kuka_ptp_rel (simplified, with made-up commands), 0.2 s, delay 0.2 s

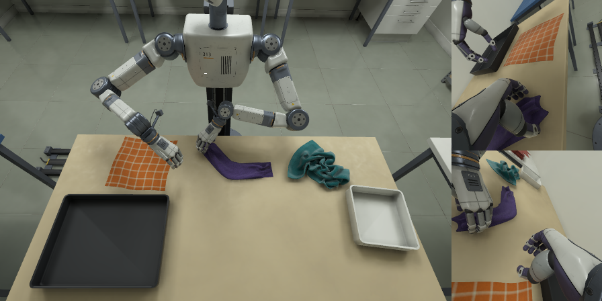R joints 45 58 -47 113 84 -65 -20, 490 -190 122, 2 3 -100, 44 90 3, 36, tips 15 22 124, 21 72 125, 4 73 125, -12 73 122, -27 75 109. L joints 54 26 -91 127 25 -71 52, 343 -57 26, 1 -2 -100, -62 78 -2, 73, tips 15 -3 124, 21 -91 125, 4 -91 125, -13 -92 122, -28 -93 108. Torso joints 682. Base. Camera 1002 24 992, -54 1 -84, 0 100 2

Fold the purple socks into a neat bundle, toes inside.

R: PTP_REL {A1 0.02, A2 -0.03, A3 -0.01, A4 -0.05, A5 0.01, A6 -0.02, A7 -0.02}
R: GRIP(35.2)
L: PTP_REL {A1 -0.11, A2 0.09, A3 -0.07, A4 -0.09, A5 -0.12, A6 0.17, A7 -0.04}
L: GRIP(72.4)
L: SET_thumb({thumb_x -0.1, thumb_y -1.6, thumb_z 0.0})
L: SET_ring({ring_x 0.0, ring_y 2.9, ring_z 0.0})
L: SET_little({little_x 0.0, little_y 2.7, little_z 0.9})
